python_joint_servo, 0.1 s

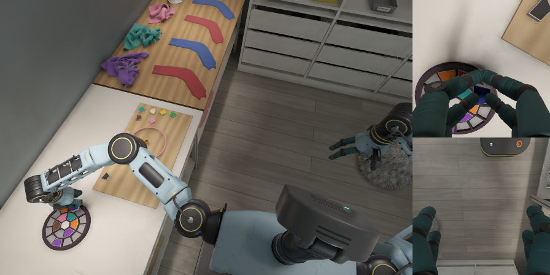R joints 105 52 -72 107 -71 115 150, 412 -211 1091, 0 0 -100, 0 100 0, 112, tips 19 -66 131, 19 66 131, -19 66 131, -19 -66 131. L joints 109 56 93 77 -100 -76 -15, 45 729 861, 9 4 -99, 45 -89 1, 0, tips 19 6 128, 19 -4 127, -19 -10 130, -19 13 131. Torso joints 630. Base. Camera -54 178 1791, 49 12 -86, 28 -96 2
right.servo_j([1.828, 0.907, -1.259, 1.859, -1.245, 2.007, 2.621])
right.gripper.move(0.112)
right.move_thumb(0.019, -0.066, 0.131)
right.move_index(0.019, 0.066, 0.131)
right.move_middle(-0.019, 0.066, 0.131)
right.move_ring(-0.019, -0.066, 0.131)
left.servo_j([1.906, 0.977, 1.631, 1.348, -1.737, -1.322, -0.266])
left.gripper.move(0.000)
left.move_thumb(0.019, 0.006, 0.128)
left.move_index(0.019, -0.004, 0.127)
left.move_middle(-0.019, -0.010, 0.130)
left.move_ring(-0.019, 0.013, 0.131)
torso.move(0.630)
base.move(0.000, 0.000, 0.000)

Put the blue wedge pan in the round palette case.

right.servo_j([1.829, 0.907, -1.259, 1.859, -1.246, 2.007, 2.620])
left.servo_j([1.880, 1.240, 1.579, 1.093, -1.694, -1.343, 0.103])
left.move_thumb(0.019, -0.012, 0.117)
left.move_index(0.019, 0.023, 0.107)
left.move_middle(-0.019, 0.026, 0.104)
left.move_ring(-0.019, -0.023, 0.106)
